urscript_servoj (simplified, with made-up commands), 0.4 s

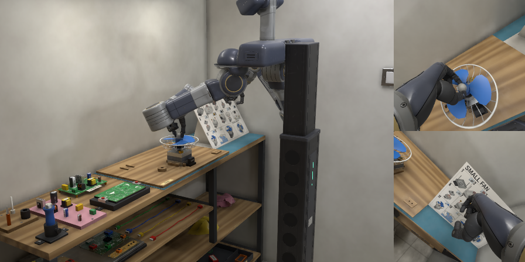R joints 90 40 -52 126 60 -104 -7, 358 -340 1049, 0 1 -100, 98 19 0, 14, tips 17 27 106, 17 68 108, 6 44 74, -10 41 66, -22 39 60. L joints 39 67 -95 116 35 -78 80, 439 51 970, -4 -18 -98, -100 3 4, 10, tips 16 -29 124, 16 -62 126, 7 -45 63, -10 -43 56, -22 -41 51. Torso joints 636. Base. Camera -680 1646 1476, 52 -82 -24, -84 -53 -2
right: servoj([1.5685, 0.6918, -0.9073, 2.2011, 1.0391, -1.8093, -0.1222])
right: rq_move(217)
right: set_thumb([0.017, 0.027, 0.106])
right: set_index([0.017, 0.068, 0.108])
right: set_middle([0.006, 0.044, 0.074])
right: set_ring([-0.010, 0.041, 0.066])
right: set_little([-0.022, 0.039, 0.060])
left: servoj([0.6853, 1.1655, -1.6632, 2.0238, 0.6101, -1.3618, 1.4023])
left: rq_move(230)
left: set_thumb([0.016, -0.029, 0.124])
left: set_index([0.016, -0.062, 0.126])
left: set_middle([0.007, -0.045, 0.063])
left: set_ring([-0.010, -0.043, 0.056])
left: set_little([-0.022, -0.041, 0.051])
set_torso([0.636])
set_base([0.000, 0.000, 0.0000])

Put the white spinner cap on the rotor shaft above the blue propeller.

right: servoj([1.5676, 0.6921, -0.9076, 2.2006, 1.0386, -1.8090, -0.1218])
right: rq_move(216)
right: set_thumb([0.017, 0.026, 0.106])
right: set_middle([0.006, 0.043, 0.074])
right: set_ring([-0.010, 0.040, 0.066])
right: set_little([-0.021, 0.039, 0.060])
left: servoj([0.6873, 1.1560, -1.6733, 2.0180, 0.5972, -1.3543, 1.4024])
left: rq_move(255)
left: set_thumb([0.017, -0.042, 0.121])
left: set_index([0.017, -0.050, 0.121])
left: set_middle([0.007, -0.045, 0.062])
left: set_ring([-0.010, -0.044, 0.055])
left: set_little([-0.021, -0.041, 0.051])
